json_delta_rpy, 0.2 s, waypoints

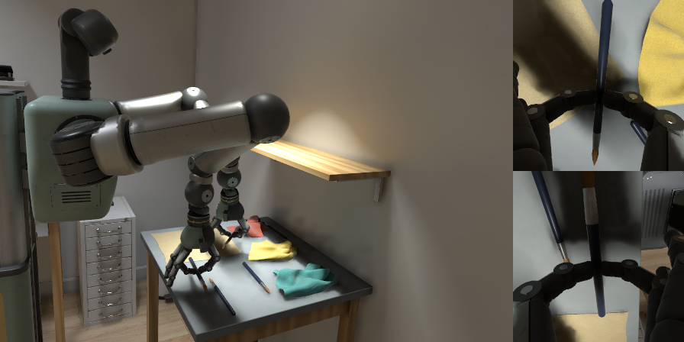R 338 -103 49, 0 0 -100, -100 2 0, 4, tips 0 -13 129, 23 77 145, 0 9 130, -23 77 145. L 511 85 62, 17 22 -96, 79 -61 0, 4, tips 0 13 129, 23 -89 140, 0 -8 131, -23 -92 138. Base. Camera 72 -996 560, 42 88 -22, 91 -42 7

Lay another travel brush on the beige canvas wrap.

{"right": {"position": {"x": -0.2, "y": -0.4, "z": -0.7}, "rotation": {"roll": -0.3, "pitch": 0.0, "yaw": 0.3}, "grip": 0.00, "thumb": {"thumb_x": 0.0, "thumb_y": 2.8, "thumb_z": -1.6}, "index": {"index_x": 0.0, "index_y": 0.6, "index_z": -0.4}, "middle": {"middle_x": 0.0, "middle_y": -6.9, "middle_z": -4.8}, "ring": {"ring_x": 0.0, "ring_y": 0.6, "ring_z": -0.4}}, "left": {"position": {"x": -8.9, "y": 20.6, "z": -2.7}, "rotation": {"roll": 0.5, "pitch": 0.1, "yaw": 7.0}, "grip": 0.00, "thumb": {"thumb_x": 0.0, "thumb_y": -2.6, "thumb_z": -1.9}, "index": {"index_x": 0.0, "index_y": -1.2, "index_z": -0.9}, "middle": {"middle_x": 0.0, "middle_y": 3.0, "middle_z": -2.0}, "ring": {"ring_x": 0.0, "ring_y": -4.2, "ring_z": -2.8}}, "base": {"forward": -0.1, "left": 0.0, "turn_left": 0.0}}
